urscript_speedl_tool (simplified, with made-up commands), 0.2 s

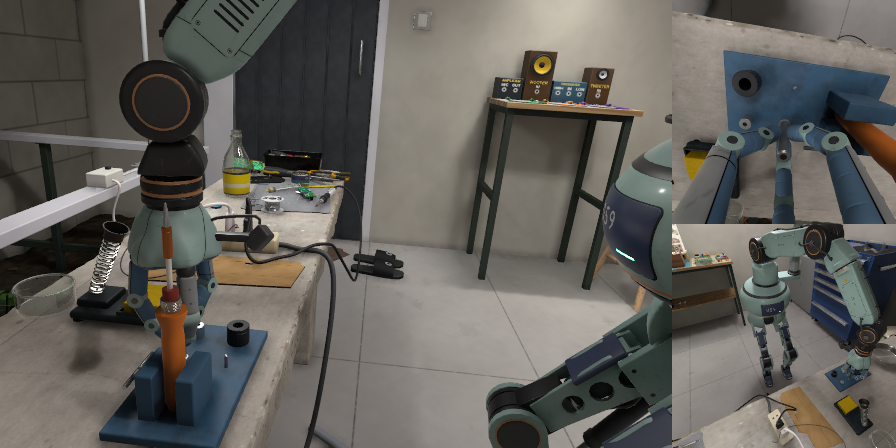R -159 288 459, 0 100 0, -46 0 -89, 7, tips 0 -12 146, 10 6 145, -9 5 145. Base. Camera 336, 2 31 95, 100 -6 0

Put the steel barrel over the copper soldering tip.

speedl(in_tool([0.000, 0.000, -0.090, 0.00, 0.00, 0.00]), a=5)
rq_move(255)
set_thumb([0.000, 0.000, 0.000])
set_index([0.000, 0.000, 0.000])
set_middle([0.000, 0.000, 0.000])
set_base([0.000, 0.000, 0.00])
